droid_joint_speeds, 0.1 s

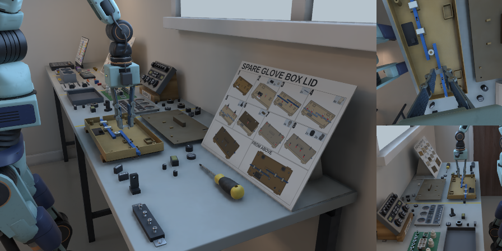R joints 50 23 34 134 -23 30 -90, 347 -107 84, -1 2 -100, 100 4 -1, 23. Torso joints 418. Base. Camera 87 -1110 422, 41 85 -33, 90 -44 -1

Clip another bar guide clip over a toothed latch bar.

[-0.04, 0.21, -0.14, -0.03, -0.26, -0.16, 0.26, 1.00, -0.008, 0.000, 0.000, 0.00]
